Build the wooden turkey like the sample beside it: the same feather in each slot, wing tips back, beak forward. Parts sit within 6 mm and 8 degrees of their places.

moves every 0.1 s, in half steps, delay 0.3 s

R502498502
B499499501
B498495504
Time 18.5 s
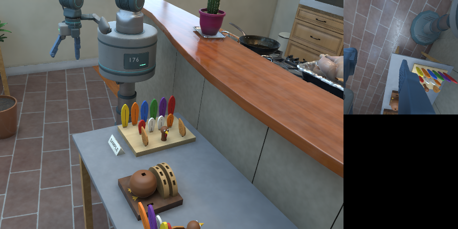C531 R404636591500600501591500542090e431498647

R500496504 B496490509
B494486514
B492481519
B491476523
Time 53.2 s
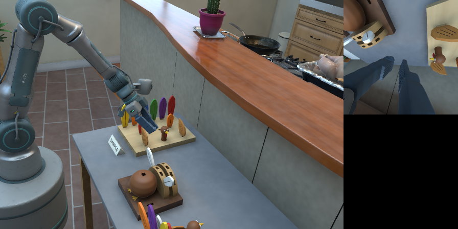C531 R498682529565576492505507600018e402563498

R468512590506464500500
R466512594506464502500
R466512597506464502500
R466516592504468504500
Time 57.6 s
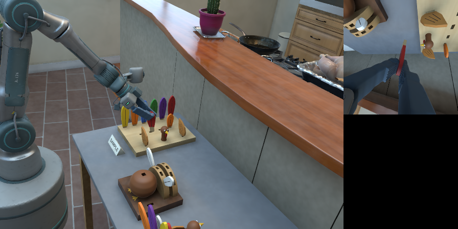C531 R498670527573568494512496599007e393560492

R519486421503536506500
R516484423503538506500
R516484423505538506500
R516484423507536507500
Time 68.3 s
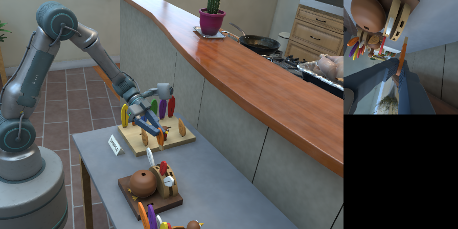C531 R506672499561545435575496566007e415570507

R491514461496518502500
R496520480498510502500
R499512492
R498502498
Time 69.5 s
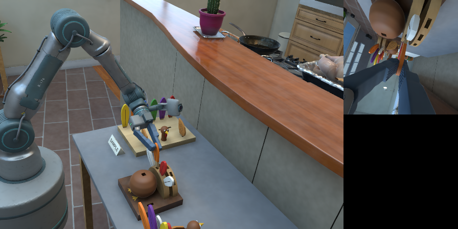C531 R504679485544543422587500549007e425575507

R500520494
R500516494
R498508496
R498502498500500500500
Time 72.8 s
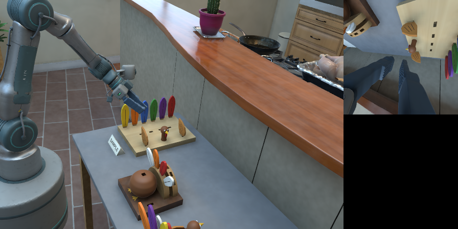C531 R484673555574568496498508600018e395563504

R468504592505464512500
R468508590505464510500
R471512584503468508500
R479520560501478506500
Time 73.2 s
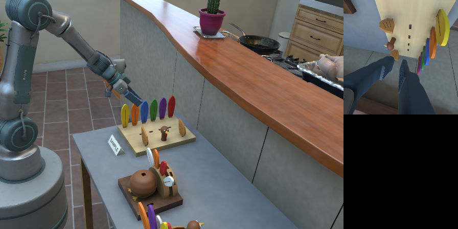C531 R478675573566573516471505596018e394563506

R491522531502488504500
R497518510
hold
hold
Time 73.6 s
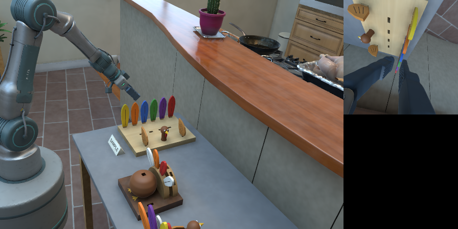C531 R473679589557576530453501588018e397565511

hold
hold
hold
R500498498
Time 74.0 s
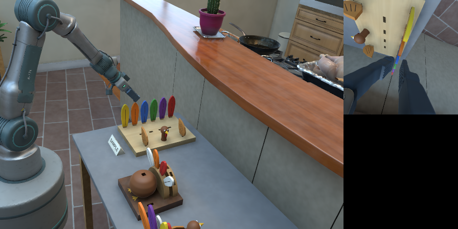C531 R473680590556577531452500588018e397566512

hold
R500498498
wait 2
R500520498
R502540498
R502548500
R500540498
R498528496
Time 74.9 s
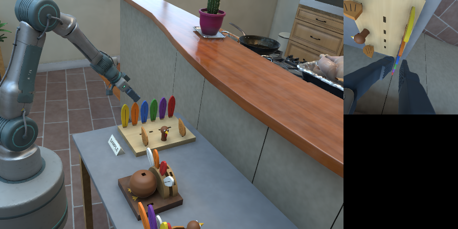C531 R473684589556577531452500588018e400567515

R498518496502500500482
R500508496
R500502494
hold
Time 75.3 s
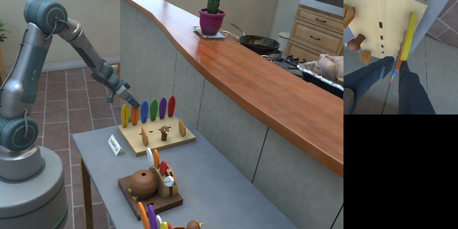C531 R474692589556577531452500588018e402570519

hold
hold
hold
hold
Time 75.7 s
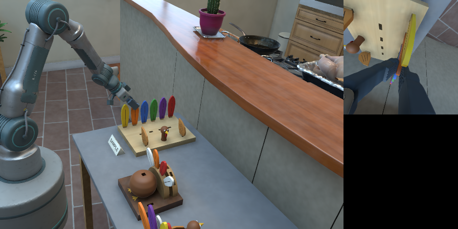C531 R474693589556577531452500588007e403570519

R500482498
R500464498
R498446498
R498438498
R500438494500504502500
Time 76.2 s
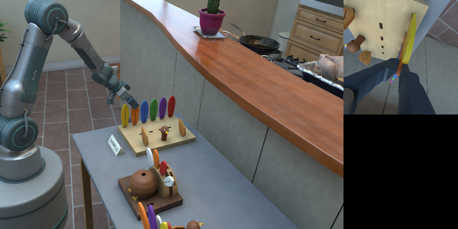C531 R474691589556577531452500588007e402569518

R503444486501506506500
R506446478501510508500
R511442469501512508500
R518442453503516510500
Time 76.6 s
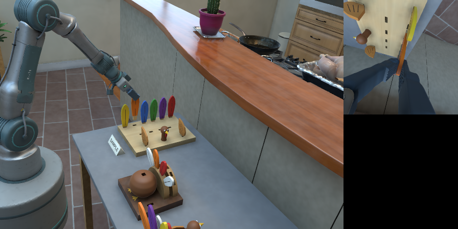C531 R475677588555577530454498589007e397565509

R525442436503518512500
R531454420503520514500
R536468409505524514500
R542482401505526516500
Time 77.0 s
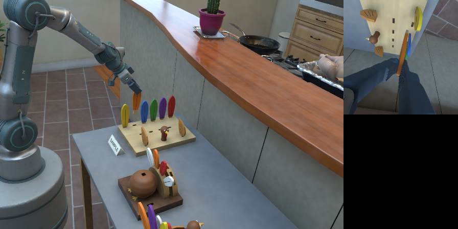C531 R479665578553581526464493593007e393562500

R543490399505528516500
R543498399505528516500
R541504397502528518500
R541506397502530518500
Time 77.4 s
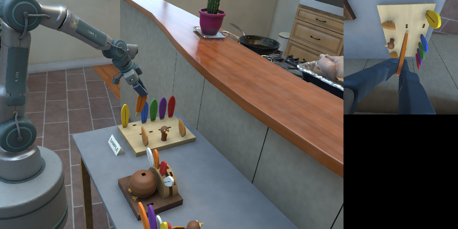C531 R488660558546586520483486598007e392560492

R541506399504530518500
R539506399504530518500
R539506399504532520500
R541506399504532520500
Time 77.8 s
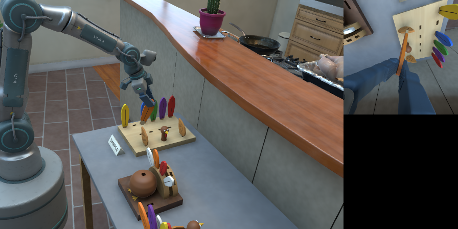C531 R496662539539591515504482598007e394560490

R541506399504530518500
R539504399502530518500
R539504399502530518500
R540506401504530518500
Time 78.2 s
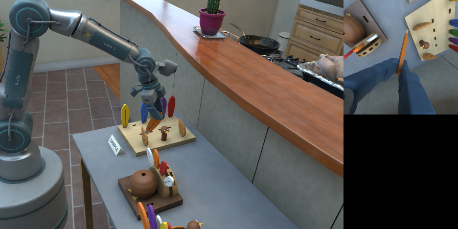C531 R505663517527595512529480594007e402562488

R540506401504530518500
R538504401504530518500
R538504401504528518500
R538506401503526516500
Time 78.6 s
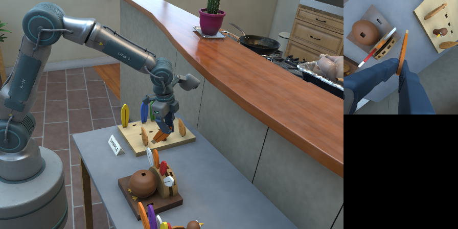C531 R514665496516598511552482584007e413565483

R540508401503526516500
R538510403503526516500
R538516403505524516500
R538528407505524514500
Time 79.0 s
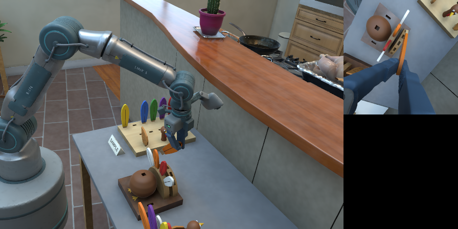C531 R524667472503599513572489568007e431575474

R535540415503522512500
R526552434501518510500
R516556453501516508500
R506548478
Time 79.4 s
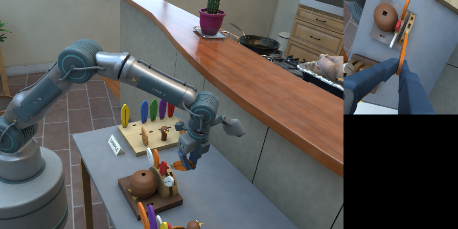C531 R533673452494598517584496554007e446588463

R498532496
R496514504500500500500
R496502502
hold
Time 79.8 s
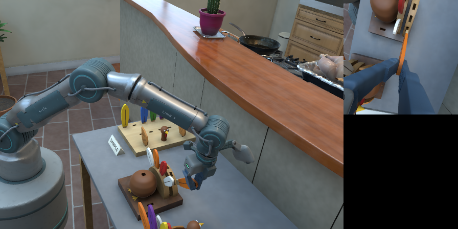C531 R535683446491598518588499548007e452596459

hold
hold
hold
R496496502
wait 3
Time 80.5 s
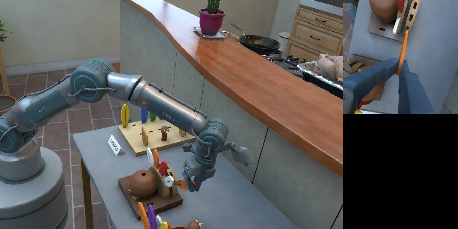C531 R535684446491598518588499548007e452596459

R492502503498502502500
R489506509496504504500
R491506509
R493504507
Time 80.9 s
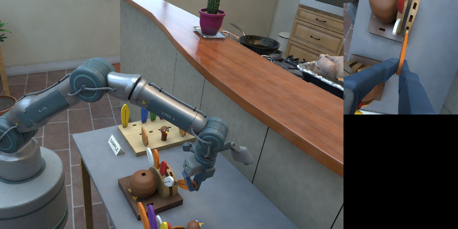C531 R535684447491598518588500547007e452595459

R491506507
R491508511
R489510515
R487514517
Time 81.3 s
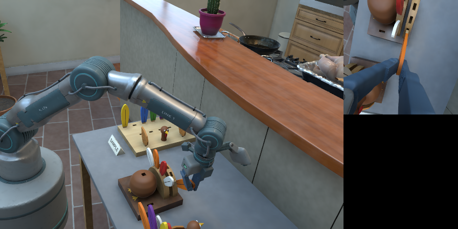C531 R533686449489598516589502546007e452595460

R489512515
R489510513
hold
hold
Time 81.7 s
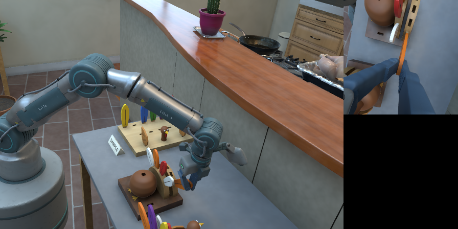C531 R532689452490598516589502546007e451593462

R496500502
hold
R496500502500502502511
hold
R496500502500500500500
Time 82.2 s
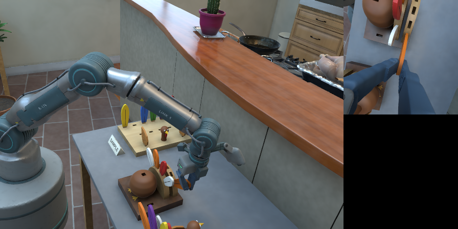C531 R531690453490598516589502546007e450593463

hold
R496492500
R500470498
R502444500500498498500
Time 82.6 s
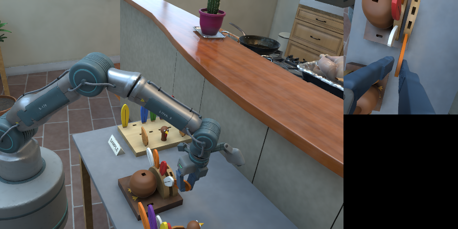C531 R531691454489598516589502546018e451593463

R499424514500494496500
R493422536499490494500
R484448567497484490500
R476480592497478488500
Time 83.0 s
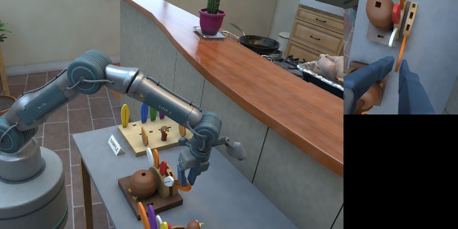C531 R531683454490598516588501547018e449591463

R471496604495472486500
R471500606495470484500
R471500606495470484500
R471498604498470482500
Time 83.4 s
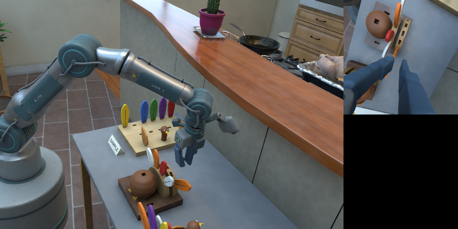C531 R527675473497599512579495561018e439580474

R473498602498468482500
R473498602496468482500
R474500600496468482500
R474498600496468482500
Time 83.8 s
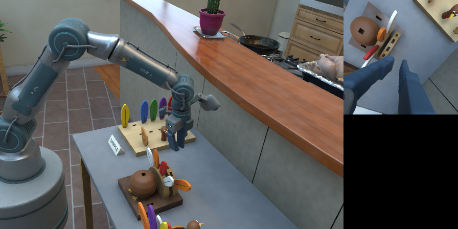C531 R522675493506599509565489576018e431575481

R474498596496468482500
R474498596498468482500
R474498596498468482500
R474496598496468482500
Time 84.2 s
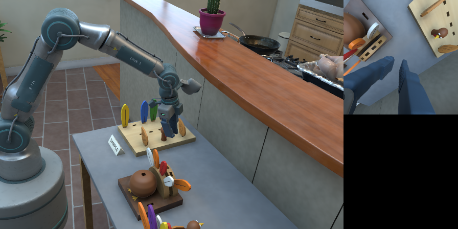C531 R517675514518598508542485589018e423570489

R474498598496468482500
R474498598496468482500
R474498598496468482500
R473496602498468482500
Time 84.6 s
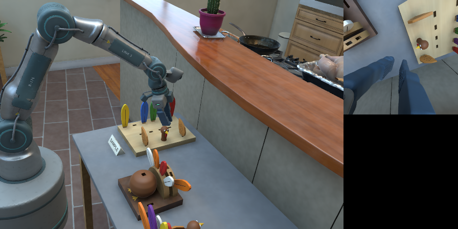C531 R512676536529595510517485597018e416568496

R471498604498468482500
R471498606496468482500
R471498606495468484500
R471498608497470484500
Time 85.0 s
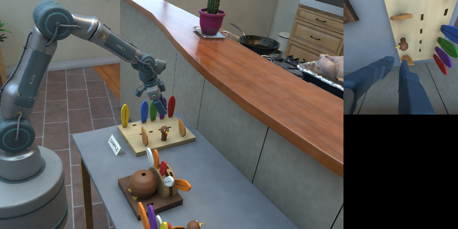C531 R506676558539591515491488599018e413568503

R471498608497472484500
R471496606497472484500
R474502594497476488500
R479508579499482490500
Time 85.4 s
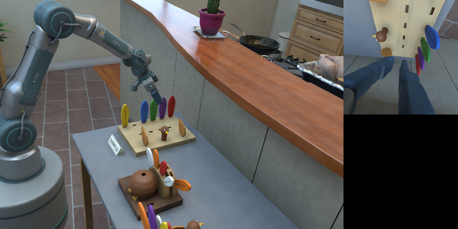C531 R500676584547585522465495594018e411570513

R488518549500490494500
R494522524
R498512506
R498502500
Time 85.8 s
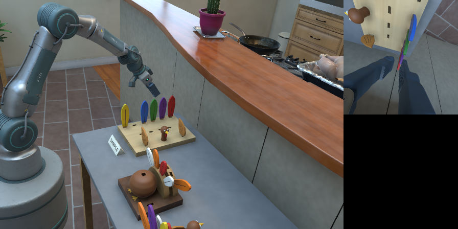C531 R496678601550582527453500588018e411574522

hold
R500498498500498500500
hold
R498498498
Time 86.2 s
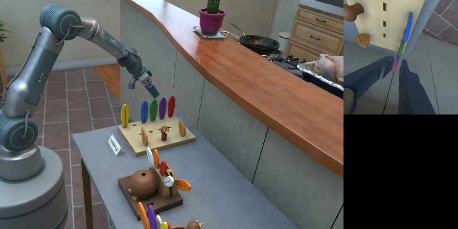C531 R496680602550582527452500588018e412575523

hold
hold
R498520500
R500542500
R500550500
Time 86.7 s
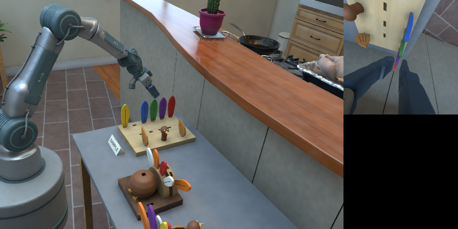C531 R496680602550582528452500587018e412575523

R500540498
R498528496
R500518496500500500482
R500508496
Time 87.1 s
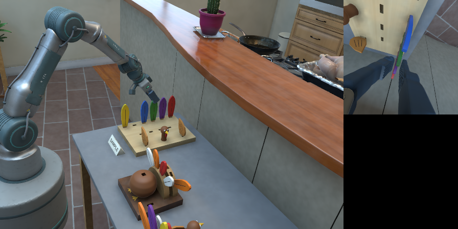C531 R496690602550582528452500588018e415578526

R500500496
hold
hold
hold
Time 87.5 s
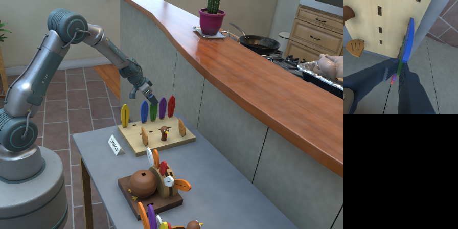C531 R496693601550582527452500588007e416579527

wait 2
R498472500
R498444498
R496424496496494500500
R495422490492488501500
R494436475488482505500
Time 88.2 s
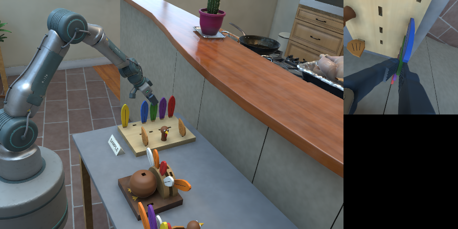C531 R497689601550582528452500588007e414577525

R494454457485476507500
R495472443481472506500
R493484435479470506500
R491494435477470506500
